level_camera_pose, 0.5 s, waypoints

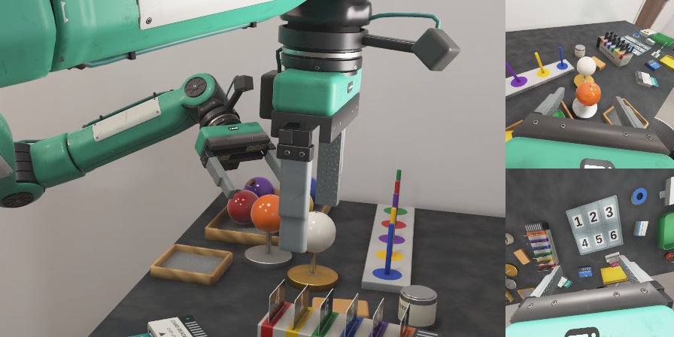R 57 211 613, 0 100 0, -30 0 -95, 110. L 21 364 1177, 46 50 -73, -85 0 -53, 96. Camera 480, 1 28 96, 100 -4 0
R514553403500600500470500405110 L505591544546550427415500447096

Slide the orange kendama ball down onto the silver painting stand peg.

L502578549546550426415500447110
